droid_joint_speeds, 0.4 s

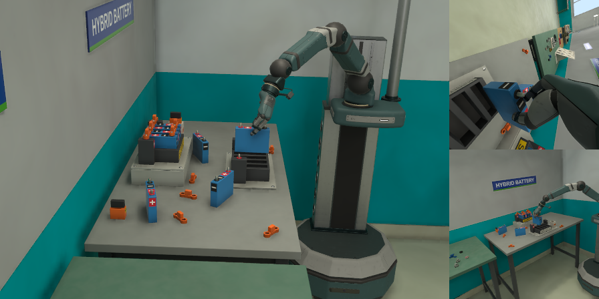R joints 38 42 69 31 -53, 618 -452 198, -13 -51 -85, 98 5 -18, 11, tips 17 28 124, 17 64 126, 6 45 64. Torso joints 582. Base. Camera 2449 -415 798, -93 -7 -35, -8 100 3

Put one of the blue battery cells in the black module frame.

[0.01, 0.12, 0.09, -0.18, -0.03, 1.00, 0.000, 0.000, 0.000, 0.000, 0.000, 0.000, 0.000, 0.000, 0.000, 0.000, 0.000, 0.000, 0.000]
